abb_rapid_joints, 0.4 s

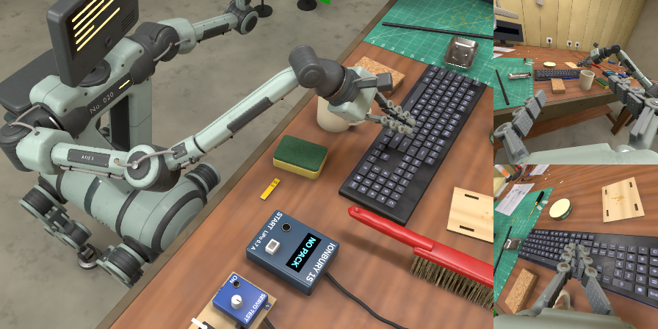R joints 101 -8 -52 45 -121 73 53, 760 180 1010, 62 48 -62, 13 -84 -52, 4. L joints 11 68 69 121 -73 86 29, 370 402 1105, 90 -43 -11, -36 -85 38, 116. Torso joints 145. Camera 913 -500 1693, -39 50 -78, 82 58 -4
T_ROB_R: MoveAbsJ [101.1,-8.3,-51.6,45.0,-120.5,73.0,53.4], vmax, fine, tool0;
T_ROB_R: g_MoveTo 3.8;
T_ROB_L: MoveAbsJ [11.4,68.3,69.0,120.6,-72.8,85.6,28.7], vmax, fine, tool0;
T_ROB_L: g_MoveTo 116.0;
Set_torso [145.5];

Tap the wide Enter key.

T_ROB_R: MoveAbsJ [106.0,-3.1,-49.2,53.3,-117.2,82.1,57.1], vmax, fine, tool0;
T_ROB_R: g_MoveTo 61.6;
